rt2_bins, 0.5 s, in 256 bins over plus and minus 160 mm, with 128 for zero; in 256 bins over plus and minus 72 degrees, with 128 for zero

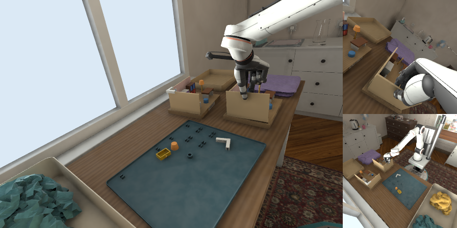R 568 -213 149, -4 -5 -100, -1 -100 5, 1, tips 22 57 177, 34 78 178, 9 79 177, -14 61 80, -31 59 72. Base. Camera 337 532 486, 60 -65 -47, -78 -61 -14

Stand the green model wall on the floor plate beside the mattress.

0 125 128 125 128 125 128 255 128 128 128 128 128 128 128 128 128 128 128 128 128 128 128 128 128 128
